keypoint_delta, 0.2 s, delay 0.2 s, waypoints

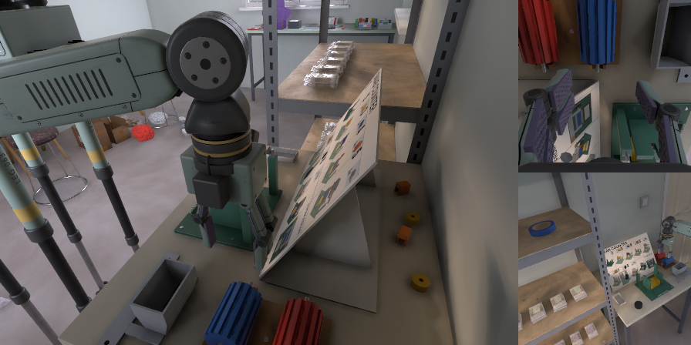R -47 300 288, 0 100 1, -94 0 34, 69. Base. Camera 435, -3 54 84, 100 5 0

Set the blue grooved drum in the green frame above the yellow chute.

R494540451500500499500500497
